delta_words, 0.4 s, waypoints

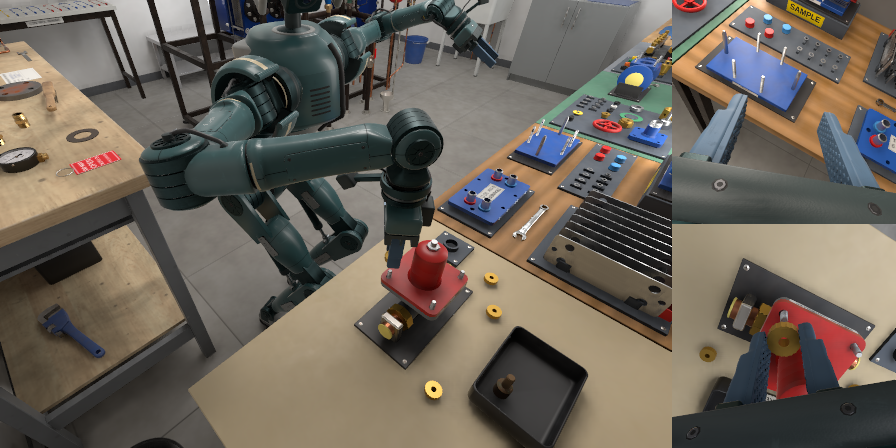R 99 416 389, 1 100 0, 10 0 100, 25. L 458 308 1065, 76 55 -35, -42 1 -91, 60. Base. Camera 1354, 1 67 74, 100 -1 0

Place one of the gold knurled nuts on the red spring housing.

R down 35 cw 1 close 25 L right 0 B500500500
